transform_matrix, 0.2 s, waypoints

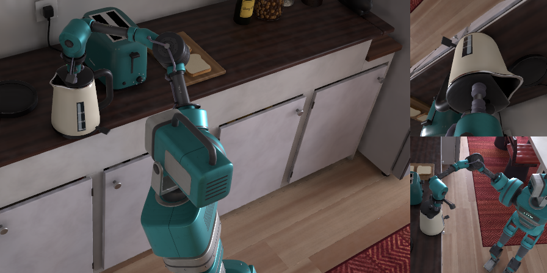R 458 -428 1123, 7 -12 -99, 89 45 1, 0. Camera -68 993 2303, 5 -74 -67, -98 -18 12
matrix: -0.446 0.892 0.071 0.458 0.885 0.452 -0.116 -0.428 -0.136 0.010 -0.991 1.123; gripper: 0.000

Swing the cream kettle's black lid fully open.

matrix: -0.436 0.886 0.157 0.457 0.895 0.445 -0.024 -0.429 -0.091 0.130 -0.987 1.134
